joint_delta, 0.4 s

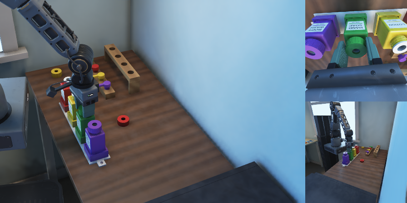R joints 10 10 133 0 36 147, 375 -57 888, 0 0 -100, -39 92 0, 41. Torso joints 458. Base. Camera 345 -1092 1728, 19 76 -62, 98 -20 5

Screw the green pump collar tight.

R498497502494497510515 B500500500
